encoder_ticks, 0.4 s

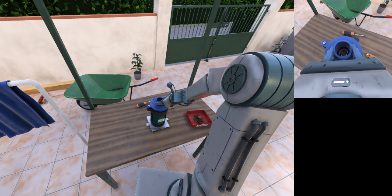R joints 16 16 18 127 82 33 54, 540 137 241, 44 61 -65, 82 -58 1, 52. Torso joints 472. Base. Head 7 42. Camera 7 160 750, 73 9 -67, 12 -99 0
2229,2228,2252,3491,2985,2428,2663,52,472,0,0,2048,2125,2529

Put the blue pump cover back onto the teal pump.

2230,2249,2255,3498,3020,2420,2616,42,472,0,0,2048,2124,2529
